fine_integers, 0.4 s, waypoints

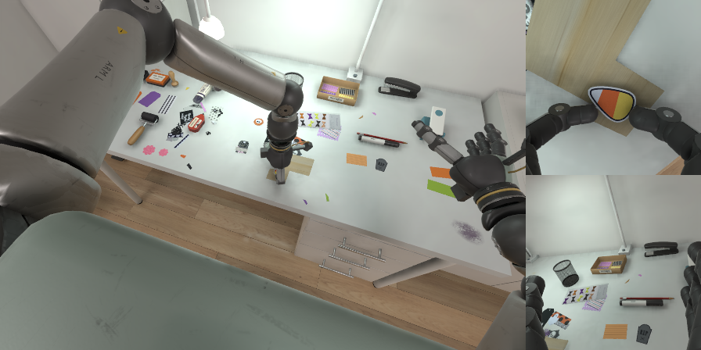R 565 -235 289, 94 33 -11, 30 -93 -20, 126, tips 0 -75 145, 23 74 147, 0 74 147, -23 74 147. L 530 118 9, 4 2 -100, -89 -45 -4, 25, tips 0 22 129, 23 -103 129, 0 -21 130, -23 -102 129. Camera 119 22 670, 49 17 -85, 33 -94 0
56459,-23457,28901,-21037,-1387,-18145,12610,0,-7531,14509,2303,7367,14673,0,7367,14673,-2303,7367,14673,53030,11808,898,-26439,16226,-326,2522,0,2235,12901,2303,-10257,12898,0,-2057,13039,-2303,-10238,12880

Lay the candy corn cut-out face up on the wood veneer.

56467,-23468,28897,-21043,-1397,-18150,12610,0,-7528,14510,2303,7360,14675,0,7360,14675,-2303,7360,14675,53192,11793,181,-26438,16221,-344,2545,0,2202,12855,2303,-10265,12889,0,-2033,12972,-2303,-10246,12871
